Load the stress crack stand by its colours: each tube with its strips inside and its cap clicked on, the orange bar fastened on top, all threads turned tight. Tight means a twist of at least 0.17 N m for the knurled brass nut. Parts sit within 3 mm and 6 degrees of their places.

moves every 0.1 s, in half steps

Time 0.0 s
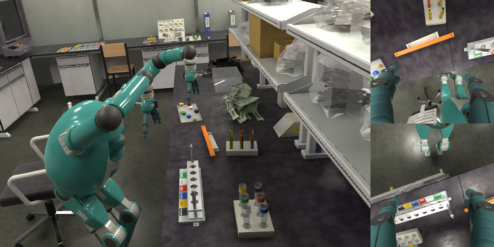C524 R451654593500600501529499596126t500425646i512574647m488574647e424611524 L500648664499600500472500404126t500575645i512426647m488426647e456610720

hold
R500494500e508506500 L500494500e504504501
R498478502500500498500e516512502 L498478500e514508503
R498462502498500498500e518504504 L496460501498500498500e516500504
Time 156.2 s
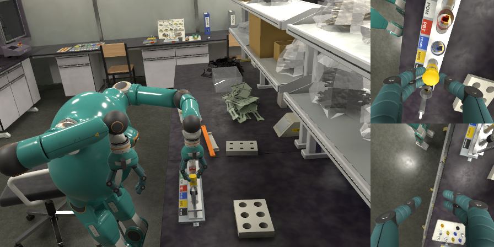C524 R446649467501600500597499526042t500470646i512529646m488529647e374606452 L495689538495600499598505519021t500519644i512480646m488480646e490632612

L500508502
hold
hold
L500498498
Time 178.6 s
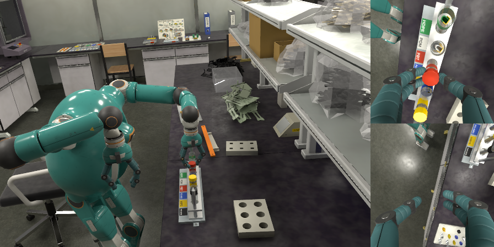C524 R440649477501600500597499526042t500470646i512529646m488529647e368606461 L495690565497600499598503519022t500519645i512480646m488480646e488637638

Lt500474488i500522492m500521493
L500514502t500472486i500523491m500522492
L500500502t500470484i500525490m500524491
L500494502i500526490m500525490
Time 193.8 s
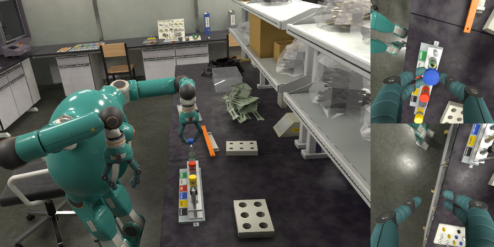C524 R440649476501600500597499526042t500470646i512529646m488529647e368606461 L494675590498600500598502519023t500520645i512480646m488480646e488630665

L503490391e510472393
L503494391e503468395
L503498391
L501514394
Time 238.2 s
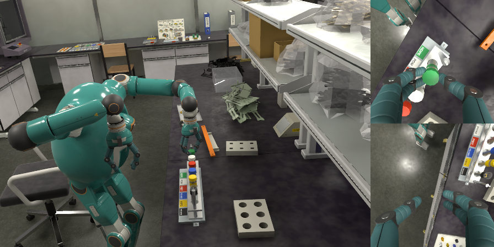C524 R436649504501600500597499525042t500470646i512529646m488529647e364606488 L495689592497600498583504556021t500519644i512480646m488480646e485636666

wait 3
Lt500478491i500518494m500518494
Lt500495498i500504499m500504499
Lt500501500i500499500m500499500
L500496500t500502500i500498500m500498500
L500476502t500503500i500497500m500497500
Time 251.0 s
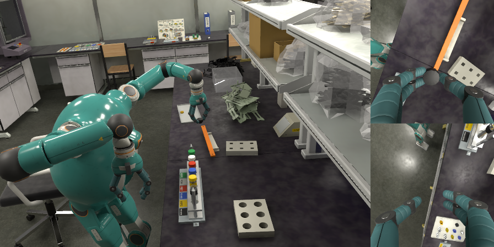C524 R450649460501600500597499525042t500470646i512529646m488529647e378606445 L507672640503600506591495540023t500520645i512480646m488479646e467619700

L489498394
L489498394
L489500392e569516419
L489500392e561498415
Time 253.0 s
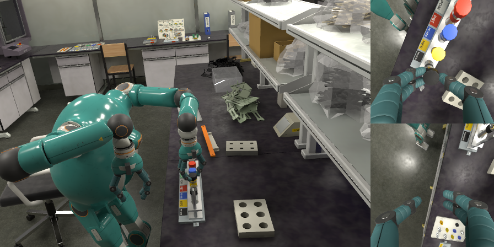C524 R450649460501600500597499525042t500470646i512529646m488529647e378606445 L496681526502600506591496540023t500520645i512480646m488479646e491625597

L500528488
hold
hold
hold
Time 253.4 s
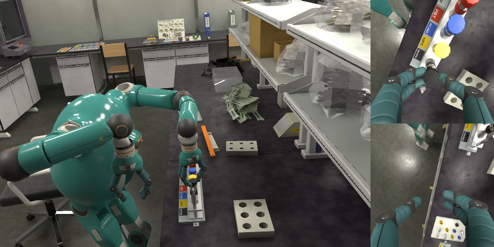C524 R450649460501600500597499525042t500470646i512529646m488529647e378606445 L496684524502600505591496540023t500520645i512480646m488479646e490627595

L498504502498500500500t500485495i500512497m500513496
L498510502496500498500t500475489i500520493m500521492
L498514502t500468483i500526489m500527488
L498516502498500498500
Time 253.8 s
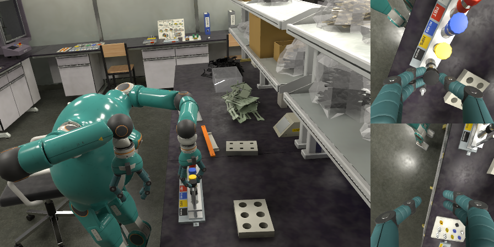C524 R450649460501600500597499525042t500470646i512529646m488529647e378606445 L495686524503600503591496540022t500519645i512481646m488480646e491628597

L500518500m500526489
L502522500500500500500t500470484
L500526500t500471485i500525490
L500528500
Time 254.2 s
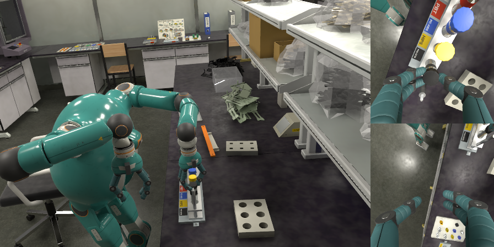C524 R450649460501600500597499525042t500470646i512529646m488529647e378606445 L495689524504600502591496540021t500519644i512481646m488480646e491630597

L500530502t500470484m500525490
L500526502
L500512502t500469483i500526489m500526490
L500498502502502500500
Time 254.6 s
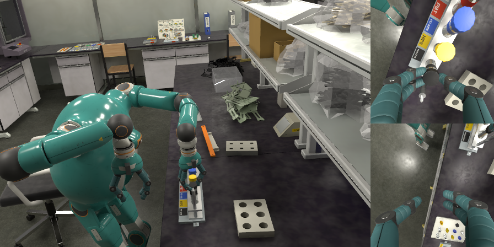C524 R450649460501600500597499525042t500470646i512529646m488529647e378607445 L495690524504600502591496540021t500519644i512481646m488480646e491630597

L500492502502514500500
L500490500500528500500
L500490500500534498500
L502492500500532500500
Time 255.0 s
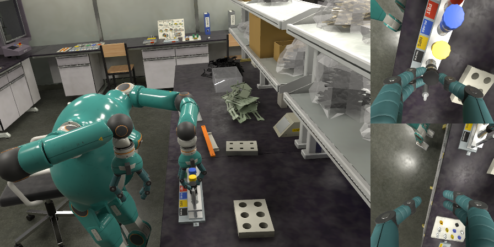C524 R450649460501600500597499525042t500470646i512529646m488529647e378606445 L495688524504600502597496524021t500519644i512481646m488480646e491629597

L508490502498520506500
L516486506494506514500
L522492510492500520500
L522498508492500520500
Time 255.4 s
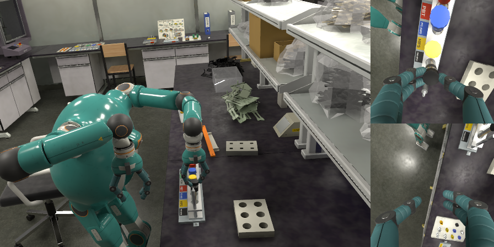C524 R450649460501600500597499525042t500470646i512529646m488529647e378606445 L498686525494600498599506515021t500519644i512481646m488480646e493630600

L500502500500500498500
L478502492508500476500
L476504490510500476500
L488506494506500488500
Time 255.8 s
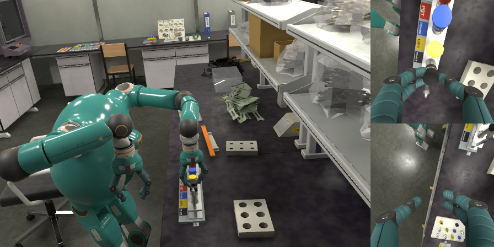C524 R450649460501600500597499525042t500470646i512529646m488529647e378606445 L496686524502600501599498515021t500519644i512481646m488480646e492629598

L498508498502500496500
L500510502
hold
hold
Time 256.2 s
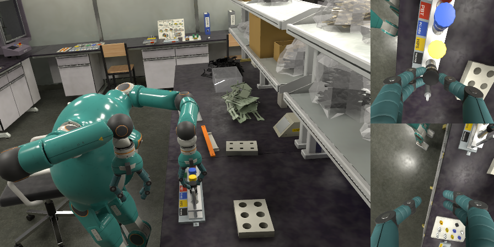C524 R450649460501600500597499525042t500470646i512529646m488529647e378606445 L495688524504600502599496515021t500519644i512481646m488480646e491629598

Lt500470484m500526489
hold
L502500500
L502504500
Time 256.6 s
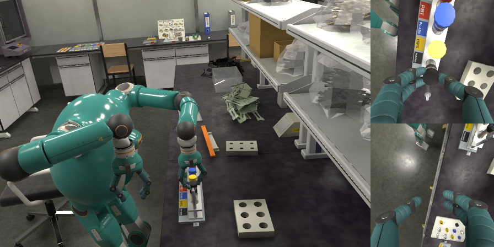C524 R450649460501600500597499525042t500470646i512529646m488529647e378606445 L495688524504600502599496515021t500519644i512481646m488480646e491629598

L502506498500500502500
L502506498
L502504500
hold
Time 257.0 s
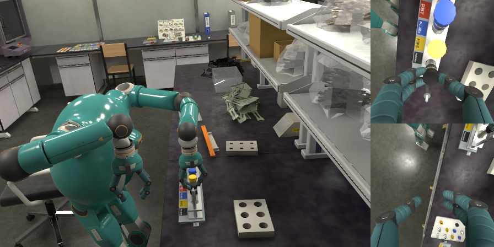C524 R450649460501600500597499525042t500470646i512529646m488529647e378606445 L495689524503600502599497515021t500519644i512481646m488480646e491630597

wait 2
L500502500t500484494i500514496m500514496
L500502500498500500500t500501500i500501500m500501500
Lt500501500i500499500m500499500
L500498500t500502500i500497500m500497500
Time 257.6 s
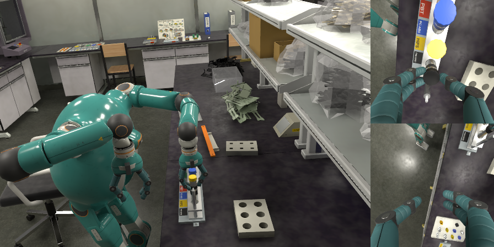C524 R450649460501600500597499525042t500470646i512529646m488529647e378606445 L495689524503600501599497515025t500522645i512479647m488479647e491630598

L500478502t500502500i500496500m500496500
L500458510t500508500i500491500m500492500
L505452542t500508500m500493500
L511460578
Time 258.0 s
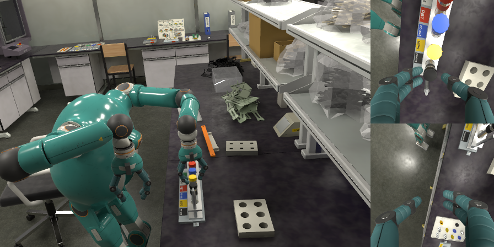C524 R450649460501600500597499525042t500470646i512529646m488529647e378606445 L496682528503600501599497515039t500528645i512472647m488472647e493626602

L515474598500500502500t500503501
L515486604
L513490604502502502500
L513494604t500501500
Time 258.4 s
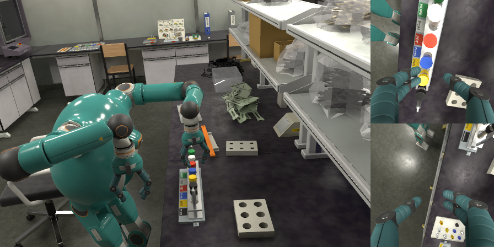C524 R450649460501600501597499525042t500470646i512529646m488529647e378606445 L499678551502600501599498514044t500531646i512470647m488470647e500624624

L515498606
L515498606500502502500
L515500604
L515502604
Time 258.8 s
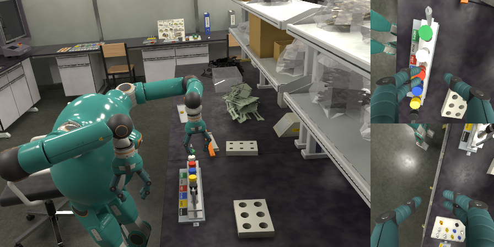C524 R450649460501600501597499525042t500470646i512529646m488529647e378606445 L502677574502600500599498513045t500532646i512470647m488470647e499624648

L515502604
L515502604502502502500
L515502604
L515504604
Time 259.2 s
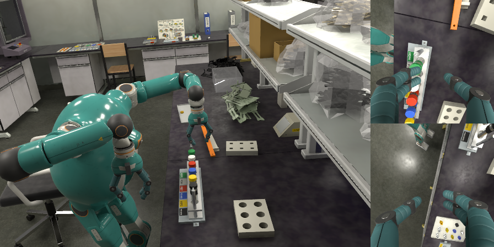C524 R450649460501600501597499525042t500470646i512529646m488529647e378606445 L505678597501600501599499512045t500532646i512470647m488470647e492623670

L515506606
L515508604500502500500
L515510604
L515510604
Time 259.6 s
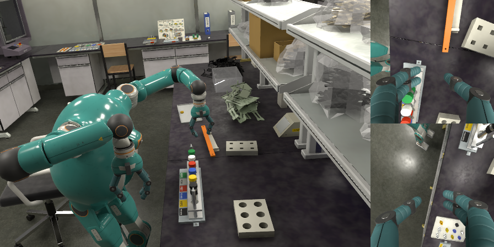C524 R450649460501600501597499525042t500470646i512529646m488529647e378606445 L508679620501600500599499511045t500532646i512470647m488470647e479621689

L513514604500502502500
L513518602
L515522602
L515526600
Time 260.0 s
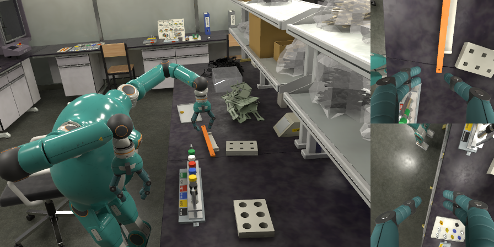C524 R450649460501600500597499525042t500470646i512529646m488529647e378606445 L511683643500600500599500511045t500532646i512470647m488470647e465616701

L515532598502502500500
L513540596
L513550592
L513562584500502500500
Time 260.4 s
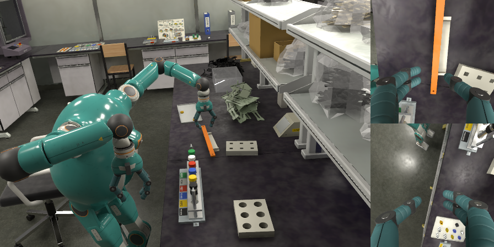C524 R450649460501600500597499525042t500470646i512529646m488529647e378606445 L514692665499600500600501510045t500532646i512470647m488470647e456613705

L509576564
L507584546
L504576524500500500500
L502558508
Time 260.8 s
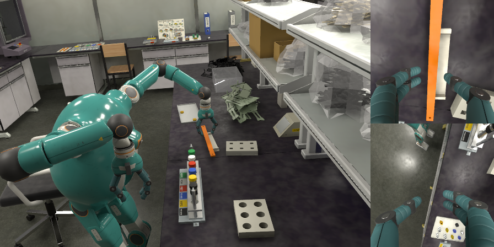C524 R450649460501600500597499525042t500470646i512529646m488529647e378606445 L516709675499600500600501509045t500532646i512470647m488470647e457618706

L500530500e510508498
Le502498498
hold
L500500500
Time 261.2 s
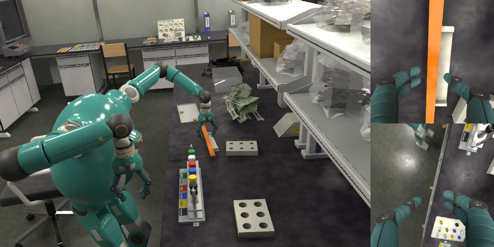C524 R450649460501600500597499525042t500470646i512529646m488529647e378606445 L516712675499600500600501509045t500532646i512470647m488470647e458619706

Lt500496500i500504500m500504500
L502504496t500495500i500505500m500505500
L502508494t500495500i500505500
L500516496t500492498i500506499m500506499
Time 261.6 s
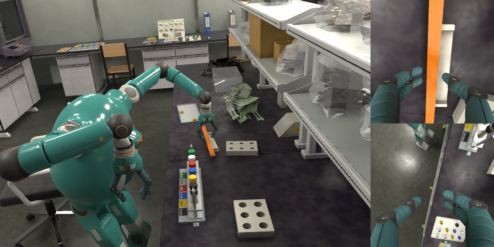C524 R450649460501600500597499525042t500470646i512529646m488529647e378606445 L516714675499600500600501509036t500528646i512474647m488474647e459620705

L500524498t500499500i500501500m500501500
L500522498
L500514500t500502501
hold
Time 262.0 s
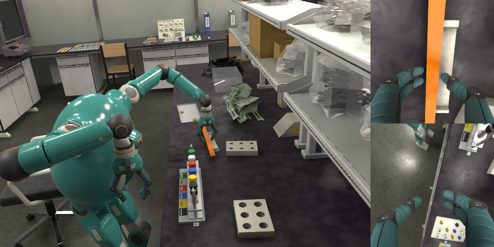C524 R450649460501600500597499525042t500470646i512529646m488529647e378606445 L516718674499600500600501509033t500526645i512475646m488475647e460622705

hold
hold
Lt500491500i500508500m500508500
Lt500497500i500502500m500502500
Lt500491497i500507498m500507498
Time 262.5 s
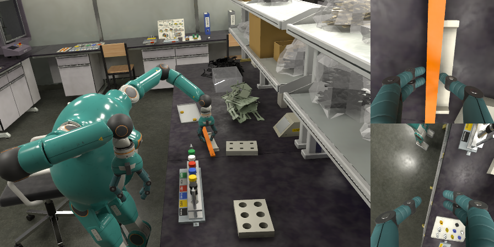C524 R450649460501600500597499525042t500470646i512529646m488529647e378606445 L516718674499600500600501509025t500521646i512479647m488479647e460622705

Lt500495500i500505500m500505500
Lt500501500i500504500
Lt500498500i500501500m500501500
Lt500489495i500506497m500506497
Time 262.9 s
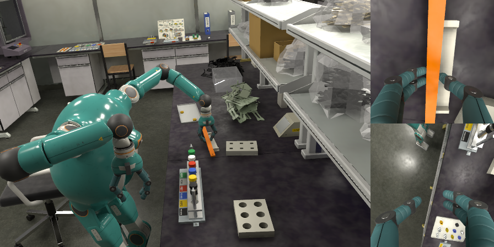C524 R450649460501600500597499525042t500470646i512529646m488529647e378606445 L516718674499600500600501509022t500521646i512482646m488482647e460622705

Lt500481492i500510496m500510495
L500488500t500482492i500511496m500512495
L500466498t500482493i500513496m500513496
L500440488t500483493m500514495
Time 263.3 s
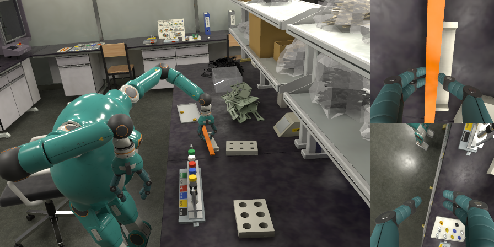C524 R450649460501600500597499525042t500470646i512529646m488529647e378606445 L516715674499600500600501509019t500518644i512482646m488482646e459620705

L494418472500502500500
L491414454i500514495
L487424434
L485436420
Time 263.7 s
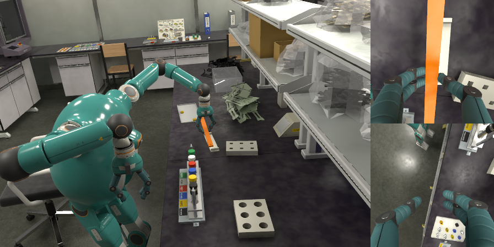C524 R450649460501600500597499525042t500470646i512529646m488529647e378606445 L514698665499600500600501508019t500517644i512482646m488482646e457615705

L483446412500502502500
L483456408e536504480
L483462404500502500500e544510473
L481466400500504500500e552518467
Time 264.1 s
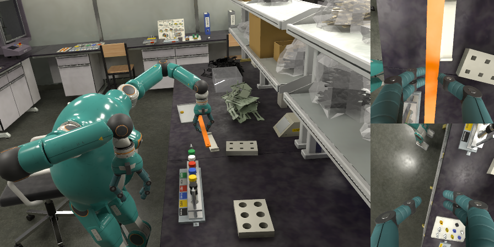C524 R450649460501600500597499525042t500470646i512529646m488529647e378606445 L511688644499600501600501507019t500517644i512482646m488482646e465616701

L481472400e557520459
L481478400
L481476400498502500500
L481482398
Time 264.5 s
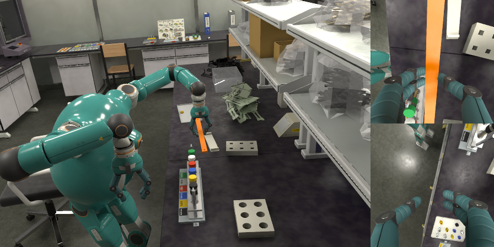C524 R450649460501600500597499525042t500470646i512529646m488529647e378606445 L506682622499600501600501505019t500517644i512482646m488482646e478621690

L481484398500502500500
L481484398500502500500
L481484398500502500500
L481486398e547502409
